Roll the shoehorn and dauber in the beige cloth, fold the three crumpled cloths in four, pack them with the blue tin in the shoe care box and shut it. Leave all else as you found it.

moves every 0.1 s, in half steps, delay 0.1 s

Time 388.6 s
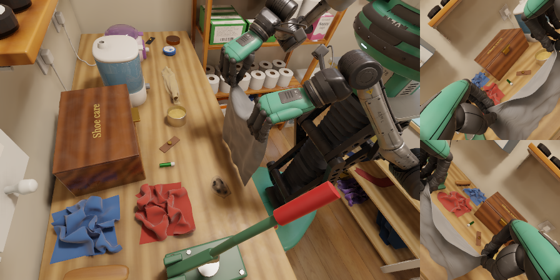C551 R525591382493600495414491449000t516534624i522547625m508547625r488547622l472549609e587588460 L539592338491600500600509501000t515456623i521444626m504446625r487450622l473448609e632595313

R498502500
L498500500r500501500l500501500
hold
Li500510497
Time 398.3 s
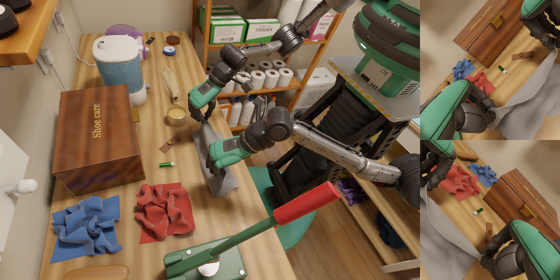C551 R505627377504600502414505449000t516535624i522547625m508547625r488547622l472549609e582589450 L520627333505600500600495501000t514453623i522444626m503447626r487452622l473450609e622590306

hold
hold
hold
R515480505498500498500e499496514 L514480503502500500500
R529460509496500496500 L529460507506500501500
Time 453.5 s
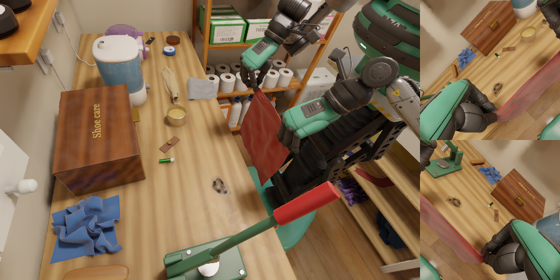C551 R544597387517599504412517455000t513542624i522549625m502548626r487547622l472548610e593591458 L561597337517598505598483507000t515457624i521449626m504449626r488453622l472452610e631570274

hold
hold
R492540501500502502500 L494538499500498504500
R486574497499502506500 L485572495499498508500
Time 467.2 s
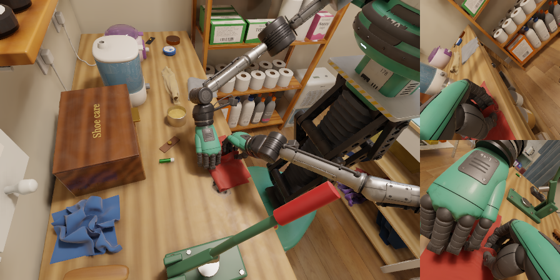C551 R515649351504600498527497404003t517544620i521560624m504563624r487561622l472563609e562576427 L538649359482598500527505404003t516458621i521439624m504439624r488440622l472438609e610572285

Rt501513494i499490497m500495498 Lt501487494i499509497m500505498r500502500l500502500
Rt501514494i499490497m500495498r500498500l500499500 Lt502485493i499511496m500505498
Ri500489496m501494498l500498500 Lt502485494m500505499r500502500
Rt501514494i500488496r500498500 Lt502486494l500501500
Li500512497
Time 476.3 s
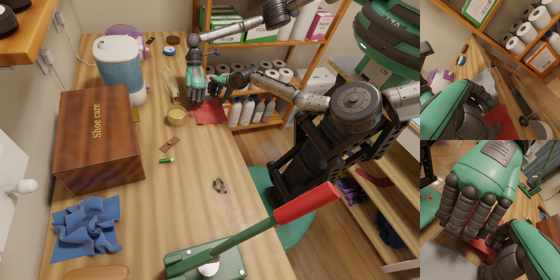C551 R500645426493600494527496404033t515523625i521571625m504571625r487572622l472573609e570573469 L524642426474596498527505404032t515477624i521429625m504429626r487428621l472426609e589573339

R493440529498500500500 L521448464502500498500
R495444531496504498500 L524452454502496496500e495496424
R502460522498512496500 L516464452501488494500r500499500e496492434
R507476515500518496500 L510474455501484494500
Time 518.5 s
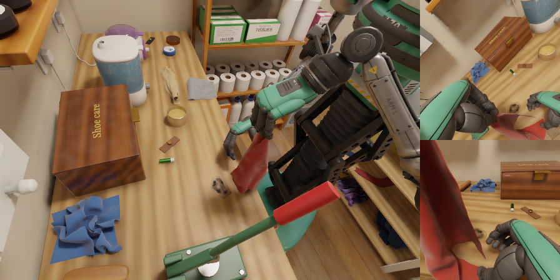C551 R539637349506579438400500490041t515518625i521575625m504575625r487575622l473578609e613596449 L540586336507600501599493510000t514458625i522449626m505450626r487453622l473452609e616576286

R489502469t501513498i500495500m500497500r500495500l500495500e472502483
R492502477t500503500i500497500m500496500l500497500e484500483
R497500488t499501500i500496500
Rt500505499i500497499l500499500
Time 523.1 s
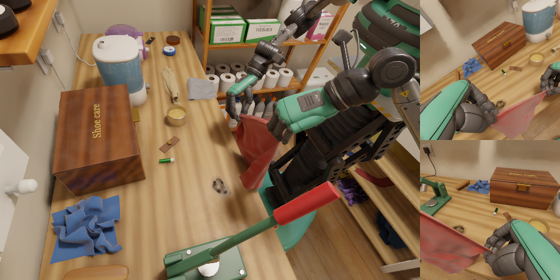C551 R538617378519583448404506474000t516546621i522559625m504556624r487553622l472555609e598580481 L550587336505597525599491514000t514458625i522450626m505450626r487453622l473452609e633579283

R504440538506492497500t502517492 L520502494510498501500
R505436534506492497500 L520500496512498501500
R505434530506492497500 L520500494512496501500
R506432526504492498500m500495498r500499500l500499500 L520500494510496499500
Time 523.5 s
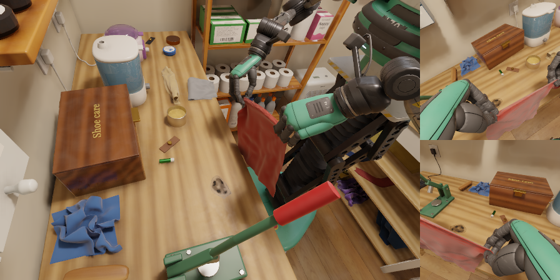C551 R539604384523585452405508469000t516546621i522559625m504556624r487553622l472555609e594572489 L554588336504594533598491515000t514458625i522450626m505450626r487453622l473452609e640580282

R506430520504492498500 L519502492510496499500
R507428513504492498500 L519502492510498501500e539492490
R509436509506494497500 L519510492510498499500e541490492
R513488509505496493500i498484494 L520538496507498493500
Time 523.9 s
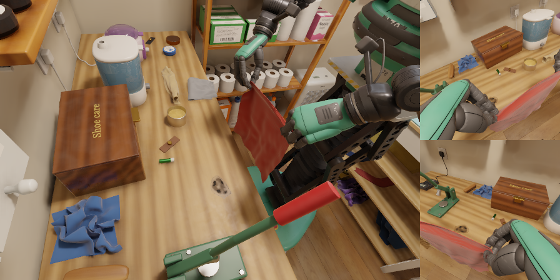C551 R542591387527586456407510464000t517546621i522559626m504555623r487552622l472554609e589566492 L558588336503591541598490516000t514458625i522450626m505450626r487453622l473452609e648579281

R513540511505498489500 L520562498503498490500
R509550509503500492500 L514552499
R501524508t501517491i499483493 L508524495500500496500
hold
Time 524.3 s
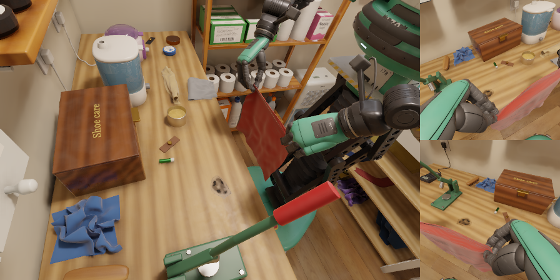C551 R545597388532585459409516463000t517546621i520560626m504555623r487552622l472554609e591566492 L561597337507590543598485516000t514458625i522450626m505450626r487453622l473452609e653579282

L501502494498500498500
Ri500482493 L499502494
hold
hold
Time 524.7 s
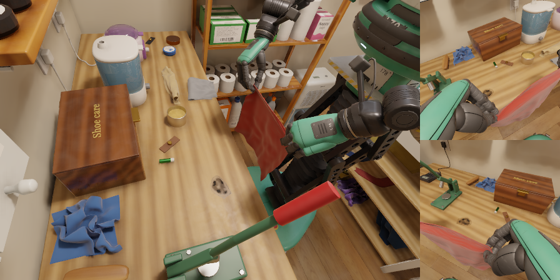C551 R545597388532585459409516463000t517546621i521560626m504555623r487552622l472554609e591566492 L561597337507590543597485516000t514458625i522450626m505450626r487453622l473452609e653579282

hold
hold
hold
hold
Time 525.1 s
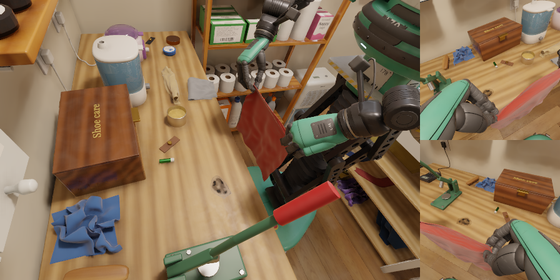C551 R545597388532585459409516463000t518546621i521560626m504555623r487552622l472554609e591566492 L561597337507590543597485516000t514458625i522450626m505450626r487453622l473452609e653579282

hold
hold
hold
hold
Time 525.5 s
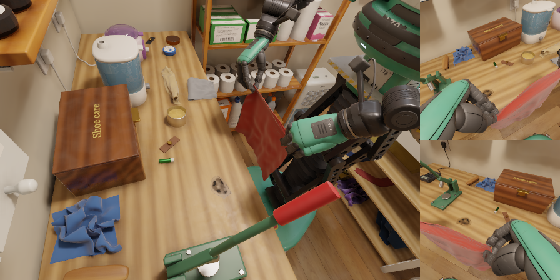C551 R545597388532585459409516463000t518546621i521560626m504555623r487552622l472554609e591566492 L561597337507590543597485516000t514458625i522450626m505450626r487453622l473452609e653579282

hold
hold
hold
hold
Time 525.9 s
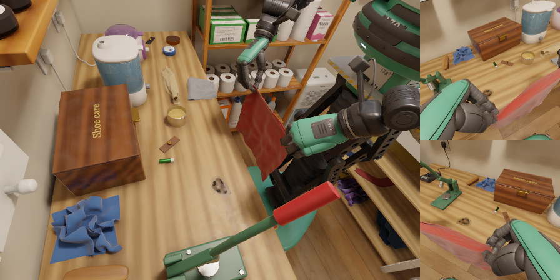C551 R545597388532585459409516463000t518546621i521560626m504555623r487552622l472554609e591566492 L561597337507590543597485516000t514458625i522450626m505450626r487453622l473452609e653579282

hold
hold
hold
hold
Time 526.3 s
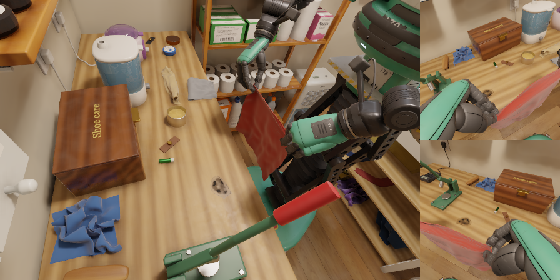C551 R545597388532585459409516463000t518546621i521560626m504555623r487552622l472554609e591566492 L561597337507590543597485516000t514458625i522450626m505450626r487453622l473452609e653579282

hold
hold
hold
hold
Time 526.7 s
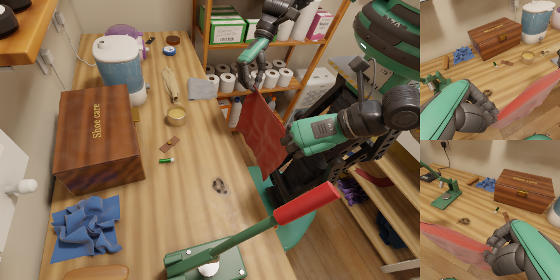C551 R545597388532585459409516463000t518546621i521560626m504555623r487552622l472554609e591566492 L561597337507590543597485516000t514458625i522450626m505450626r487453622l473452609e653579282

hold
hold
R488536501500502502500 L493538495498500500500
R478570496498502504500 L481572492496500502500
R455584488499500508500 L458586484495500507500
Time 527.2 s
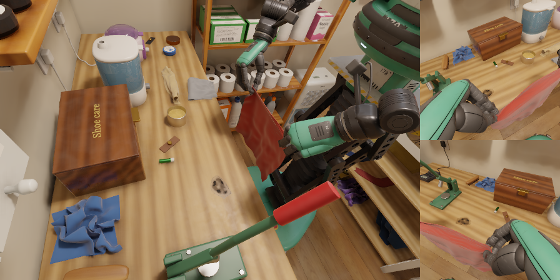C551 R543603387531586458408515463000t518546621i521560626m504555623r487552622l472554609e592568491 L559603337506590543598485516000t514458625i522450626m505450626r487453622l473452609e654580284

R430572483499500514500 L436574478493500513500
R412558478500502516500t501518491 L415560472491500515500
R403550475498502518500 L407550469489500515500
R401542475498502518500 L405542469489500513500
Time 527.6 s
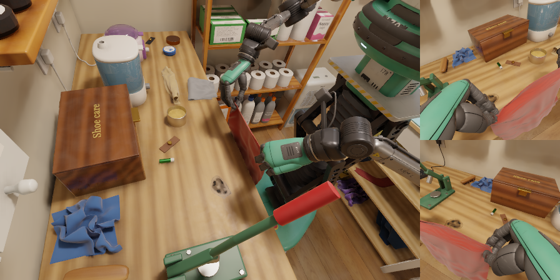C551 R528616383523588457407506463000t518546621i521560626m504555623r487552622l472554609e589576482 L544616332499592539599495516000t514458625i522450626m505450626r487453622l473452609e648583287

R401538475500500518500 L407540471491498513500
R401536475502502516500 L405538469491498513500
R401536475501502514500 L405538469491498511500
R401536475503502510500 L402534467
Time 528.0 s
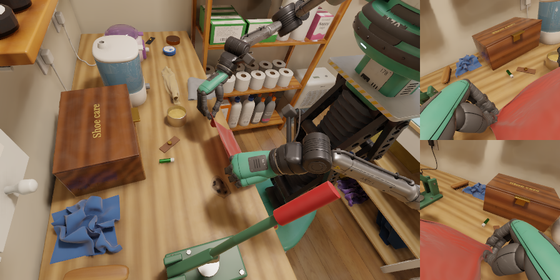C551 R509623377514589458407497462000t518546621i521560626m504555623r487552622l472554609e581581470 L525624327491594534599503517000t514458625i522450626m505450626r487453622l473452609e635586292

R399532475 L404532467496500504500
R403526475502502504500 L407526469
R416518478 L419520474
R459504492502502500500 L462504486498498498500
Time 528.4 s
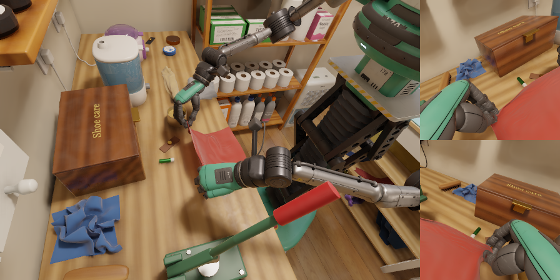C551 R491629372512590459407495463000t518546621i521560626m504555623r487552622l472554609e571580457 L507629322490594534599505516000t514458625i522450626m505450626r487453622l473452609e620584296

R509488507502502498500 L512492499498498496500
R548482518502502498500 L553484509498500496500
R566484522502500496500 L570486515499500494500
R571496523503500492500 L576496517499500490500
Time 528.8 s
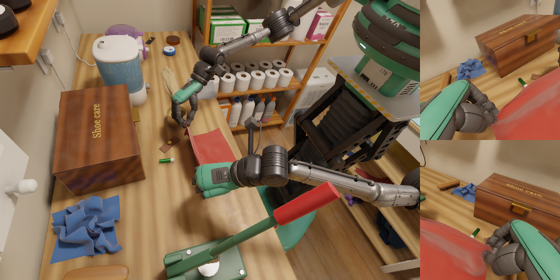C551 R497626374514590459407498463000t518546621i521560626m504555623r487552622l472554609e574581461 L513627324492594534599502517000t514458625i522450626m505450626r487453622l473452609e624585294

R569508524505500489500 L572510517501500488500
R564518522504500496500 L568520514499500494500
R558522521500500502500 L561524512498500502500
R540516514498500504500 L543516508
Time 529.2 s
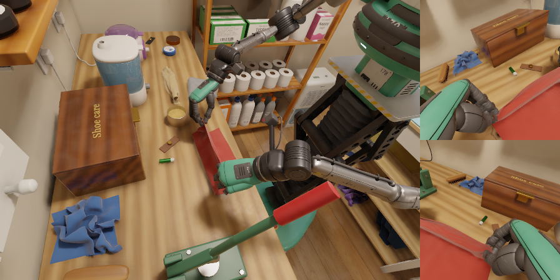C551 R510629378517591461407501462000t518546621i521560626m504555623r487552622l472554609e582581469 L526629328495594534598499517000t514458625i522450626m505450626r487453622l473452609e636587293

hold
hold
hold
R494502503500502500500
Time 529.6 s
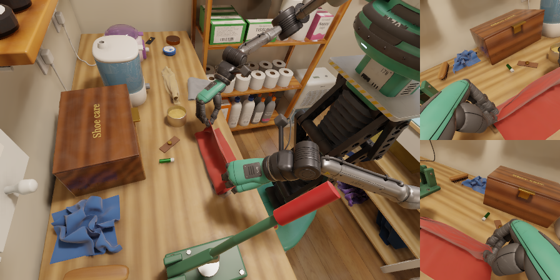C551 R513630378516591461407500462000t518546621i521560626m504555623r487552622l472554609e584582470 L529630328494594534599500517000t514458625i522450626m505450626r487453622l473452609e638587293

hold
hold
hold
hold
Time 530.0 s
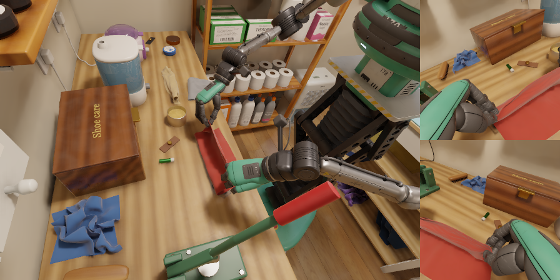C551 R513630378516590460407500463000t518546621i521560626m504555623r487552622l472554609e584582470 L529630328494594534599500517000t514458625i522450626m505450626r487453622l473452609e638587293

R503508506501498508500 L512510501495500507500
R507516509500494516500 L523518508491500515500
R511520511498494522500 L533522513490500517500
R513518511498494522500 L533522513490500519500
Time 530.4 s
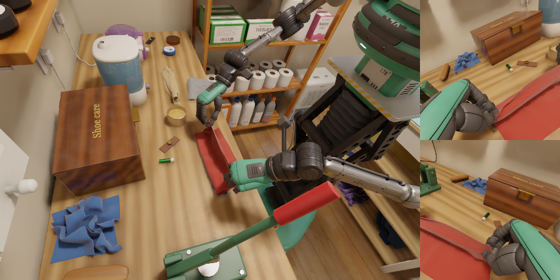C551 R514632379509591460409492460000t518546621i521560626m504555623r487552622l472554609e587582472 L532633330487594531598508517000t514458625i522450626m505450626r487453622l473452609e644588294

R513520511500494522500 L531524513490500519500
R511524511500494524500 L529526513488498519500
R509526511500494524500 L527526513488496517500
R511528511500496524500 L527528513488494519500
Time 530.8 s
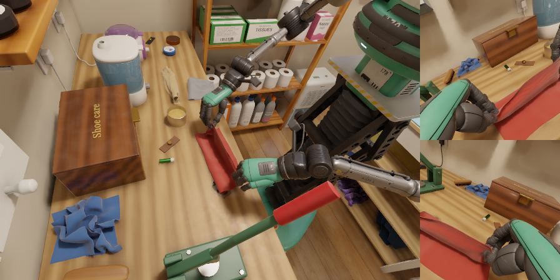C551 R516637381497592460413478456000t518546621i521560626m504555623r487552622l472554609e593583474 L537637333474594524596522517000t514458625i522450626m505450626r487453622l473452609e654590300

R513534513499496530500 L530534515484492524500
R517540512499496534500 L534542519480492526500
R517538510503498534500 L532540517478492522500
R513530509507502527500 L525534514479494516500
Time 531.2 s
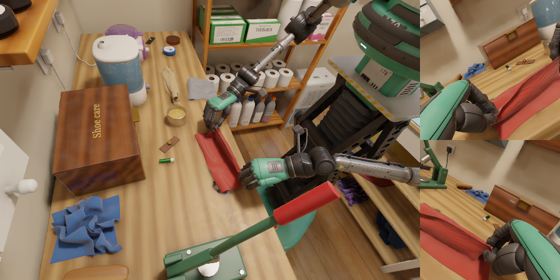C551 R518643383479589460420461454000t518546621i521560626m504555623r487552622l472554609e603587472 L542644336458590513590539519000t514458625i522450626m505450626r487453622l473452609e666593317

R507518505 L515520505487496509500
R500508502503502506500 L506510499494498503500
L500504496
hold
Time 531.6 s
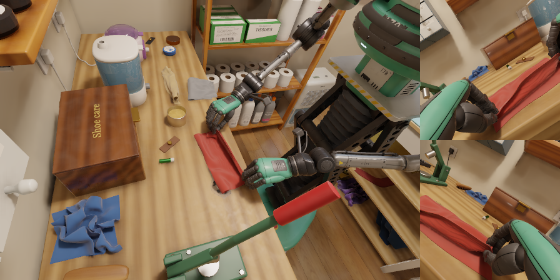C551 R519646383472589463423456454000t518546621i521560626m504555623r487552622l472554609e609589469 L544646337454589507588544518000t514458625i522450626m505450626r487453622l473452609e668593325

hold
hold
hold
R498500502504502496500t501517492 L502502498497498494500t504471486i497518492l499499500
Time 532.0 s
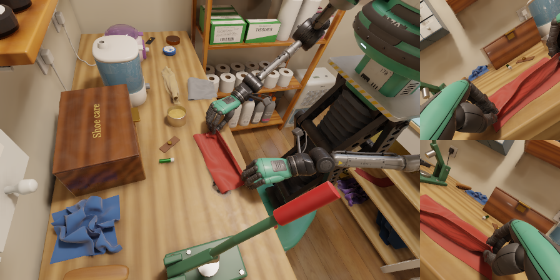C551 R519646383472589463423456454000t518546621i521560626m504555623r487552622l472554609e609589469 L544646337454589507588544518000t514458625i522450626m505450626r487453622l473452609e668593325

R498500504509502493500t500510496i499487496m501498500r500502500l500502500 L502502500497498488500t503480491i498511495m499503496r500496500l499496500
R498500504511502491500t498496501i500495498m500502501r500506500l500506500 L502502500496498484500t501497497i499498499m499495498r500490501l499493500
R500502504513502489500t497488503i500499499m500504501r500507500l500506500 L504502500498498482500t501499499i499498500m499498499r500495500l499495500e485502473
R502500504515504489500t497481503i500506499m500511501r501508499l499511500 L504502500498498480500t502505500i500489501m500494500r500493500l500492500
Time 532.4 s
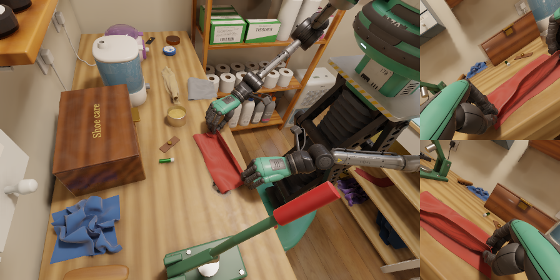C551 R520646384477592469420464452001t517542623i521558625m504557624r487557622l473559609e607589470 L544646337462593505591536519000t512461624i521451625m504446625r487446622l472446609e666593323

R504498502517502488500t498481502i500511500m500512501r500509500l499511500e480498502 L504500502498498478500t503511500i500484499m500489500r500492499l500490500
R504498500517502486500t499490501i500508501m500508501r500509500l500508500 L504498504496498478500t503517500i499478497m500485500r500490499l501486500
R504500502517502486500t500499500i500501500m500500501r500503500l501501500 L506498503496498478500t501502500i500497499m501500500r500499500l501499500
R506500501515502489500t500498500i500503500m500503500r500506500l501504500 L506500503498498480500t500501500i500500501m500500501r500497500l500498500
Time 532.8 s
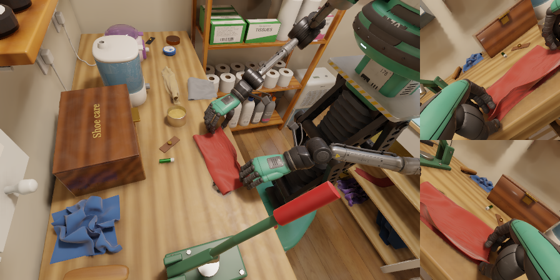C551 R521646385485597480416477450027t515526625i521567626m504568626r488567621l472569609e603589469 L546647337476597503595523520025t515473624i521432624m504435625r487438621l472434610e663594320

R508502501513502489500t500493500i500507500m500507500r500508500l500508500 L506500503498500482500t500503500i500499501m500496500r500493500l500494500
R508500501513502489500 L506500503498500484500t499511500i500490500m500488500r500486500l500487500
R508500503513500491500t500499500i500501500m500500499r499500500l500501500 L508500503497500486500t500501500i500499500m500498500r500497500l500498500
R515500509513500493500t500497500i500503500m500503500r500503500l500503500 L516502504497498486500t500503500i500497500m500497500r500497500l500497500
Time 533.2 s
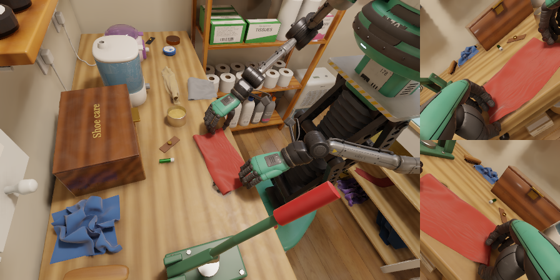C551 R523646386492599490415488449038t515520625i521573626m504573626r487574622l472576609e601589468 L548647338487599501597512520033t515477624i521429625m504429626r487429621l472427610e660595319

R521500514514500497500t500499500i500501500m500501500r500501500l500501500 L523502508495498488500t500502500i500498500m500498500r500498500l500498500
R526500516t500495500i500505500m500505500r501505500l500505500 L527500507495500492500t500509500i500492500m500491500r500492500l500491499
R522494516504500500500r500503500l500503500 L527494505t500507500r500493500
R513476511502500498500 L516474502500500496500
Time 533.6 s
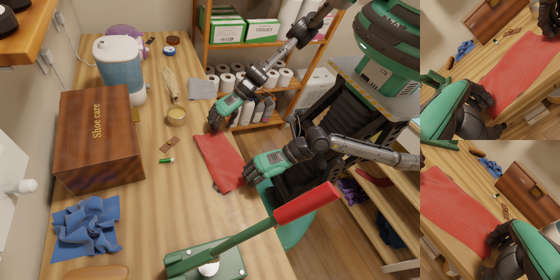C551 R527646389494600496414493449044t515517625i521577626m504576625r488577622l473579609e603588470 L553647339493600499598507520043t515482624i521424625m504424626r487424621l472421609e662594320

R502456502504498496500 L504458500500502496500l500499500
R489454487502490496500t500495500i500505500m500505500r500505500l500505500 L485452491500514496500
R478460476502480498500 L472458483500526496500
R473464468502474498500 L466458477502534498500
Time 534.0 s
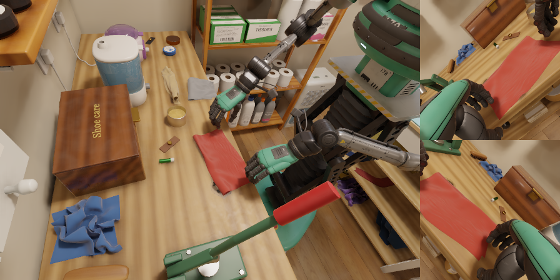C551 R526638387496600497418495443053t514513625i521581626m504581625r487581622l472584609e598587471 L551638337495600499599505512046t515483624i521423625m504422626r487422621l472420609e659594315

R473464466502472498500r500502500 L465460475502536498500
R473464468500470498500 L467460475500536498500
R475468472500472500500 L470462479500532498500
R484478481500482500500 L481474488500520500500
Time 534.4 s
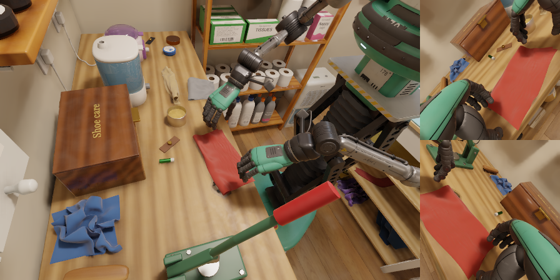C551 R521631381497600497431496428055t514512625i521582625m504582625r487583622l473585609e587584469 L545631333497600500599503487046t515483624i521423625m504422626r487422621l472420609e650592303

L491490495502508500500
hold
hold
hold
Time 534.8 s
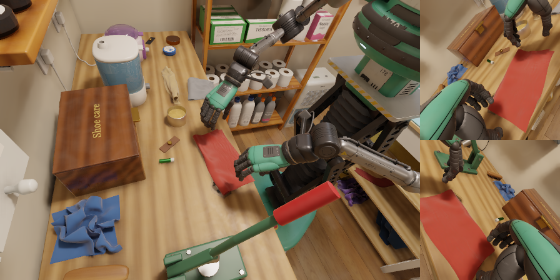C551 R520630380498600497433496426055t514512625i521582625m504582625r487583622l473585609e585584469 L544630332497600501599503484046t515483624i521423625m504422626r487422621l472420609e649591301

R498508474504512496500t501506500i500494500m500494500r500494500l500495500 L505498489500504500500t500505500i500494500m500495500r500495500l500495500
R495518450507524491500t501511500i500489500m500489500r500489500l500490500 L508496477500510500500t500507500i500493500m500493500r500493500l501495500
R496522432509530489500t501507499i500497500m500498500r500494500l500494500 L511496469500512500500i500494500
R497520432509530491500t500500499i500499500m500499500r500499500l500501500 L511496467500512500500i500497500l500497500
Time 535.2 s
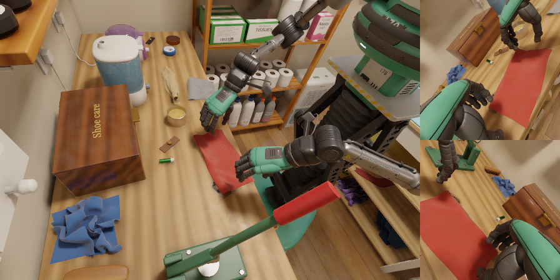C551 R520633372503600501424503435039t515520625i521574626m504574625r487574622l473577609e584588458 L545629329497600501598503479057t515489624i521417625m504416626r487416621l473416609e650589297

R497520432509530491500t500503500i500497500m500497500r500497500l500498500 L511496471500512500500
R496522438507530491500t500507499i500494499m500496499r500495500l500494500 L511496473500514500500
R495536448507526489500t500501500i500498500m500498500r500498500l500499500 L511496473500514500500
R496548458507522489500t500503500i500497500m500497500r500497500l500497500e478494442 L511496473500512500500
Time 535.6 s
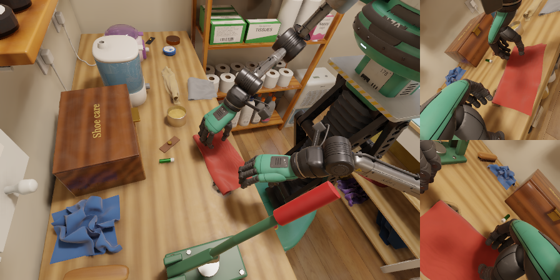C551 R519638360511599505413512452033t515524624i521571625m504572625r487571622l473574610e582590440 L547628323497600501595503470059t515490624i521416625m504415626r487415621l472413609e652585291

R498548474505512493500t500507499i500495500m500498500l500498500e473488470 L506498481
R495536488t500500501i500498500r500498500l500500499e481490492
R492520497t500503500i500498500m500499500l500498500
R485506495t500498500i500501500l500499500
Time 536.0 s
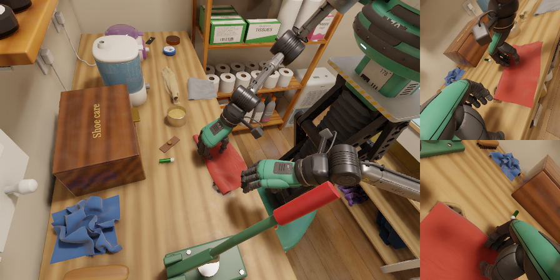C551 R518646356514599507411516457029t515525624i521568625m504570625r487570622l473574609e578589436 L548628320497600501594503467059t515490624i521416625m504415626r487415621l472413609e653584288

R481500494t500499500
R481498490i500501500m500499500
R481498490
R483498492
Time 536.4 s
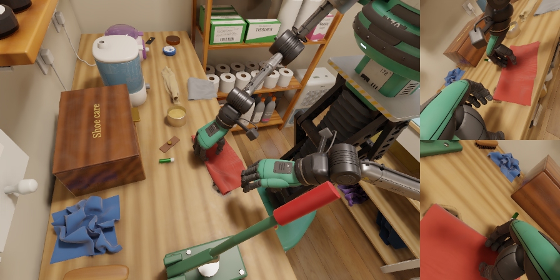C551 R515646354514599507411516457030t515524624i521569625m504569625r487570622l473572609e576587433 L548628320497600501594503467059t515490624i521416625m504415626r487415621l472413609e653584288

R488492497
R494482501 L498500504500502500500t500503500i500498500m500498500r500498500l500498500
R499462506 L493502515500510500500t500508500i500492500m500492500r500492500l501496500
R502448518t500497500i500503500m500503500r500503500l500503500 L485504530500520500500t500510500i500490500m500491500r500490500l501494499
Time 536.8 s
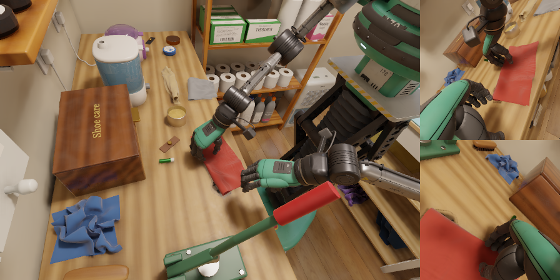C551 R513643354514599507411516457030t515524624i521569625m504569625r487570622l473572609e575587433 L548629322497600501594503465065t515493624i521413626m504413626r487413621l472411609e652584288

R507448548497490506500t500492500i500508500m500508500r500508500l500508500 L480504538500524500500l500495499
R512458579493478511500 L478506540500526500500l499495498
R514462599489470513500 L480504540500524500500
R514462601489468513500 L480504542500524500500
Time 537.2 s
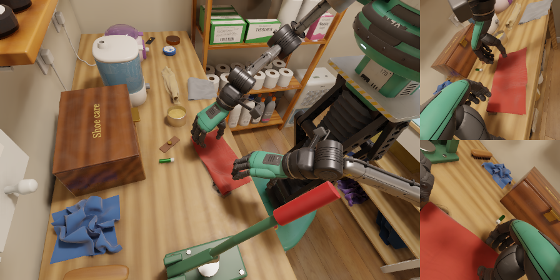C551 R514633367507600504416508446045t515517624i521577625m504577625r487577622l473580609e578587450 L544630329497600501586503449079t515501624i521406625m504406626r487405621l472405607e645585289

R514462599489468513500 L480504540500524500500
R515466591489472513500 L481506536500524500500
R510478559493482509500 L488504523502516500500
R504492524
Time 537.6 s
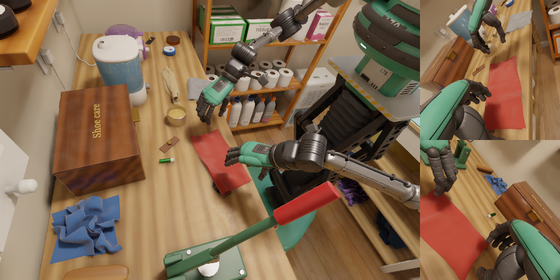C551 R517627384497600497427496432046t515516624i521577625m504577625r487578622l473580609e583581472 L540631336498600502577503437080t515501624i521406625m504406626r487405621l472404607e637585290

R500498502
hold
hold
R507496511 L484510518498512500500t500505500i500495500m500494500r500495500l500496498
